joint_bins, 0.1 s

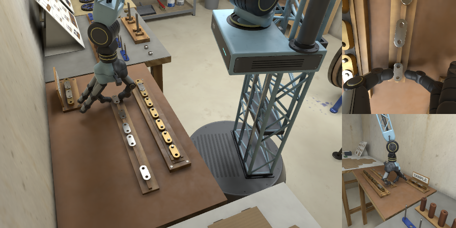R joints -28 39 -15 124 32 19 -35, 572 140 20, 2 1 -100, 94 35 2, 24, tips 0 -25 158, 30 125 157, 0 23 161, -30 123 159. Torso joints 537. Camera 404 949 672, -4 -74 -67, -100 6 -1

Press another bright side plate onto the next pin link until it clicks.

128 128 128 128 128 128 128 41 128 128 128 128 128 128 128 128 128 128 128 128 128
